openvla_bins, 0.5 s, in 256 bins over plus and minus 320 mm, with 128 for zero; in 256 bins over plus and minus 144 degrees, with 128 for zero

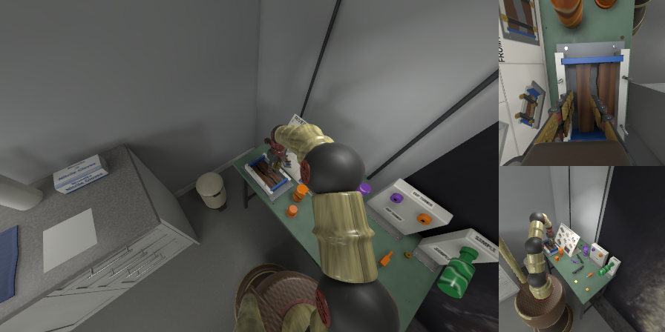R 135 18 944, 0 55 83, -80 50 -34, 37. Base. Camera 877, 0 -55 -84

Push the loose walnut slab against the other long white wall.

131 125 131 128 128 128 159 128 128 128
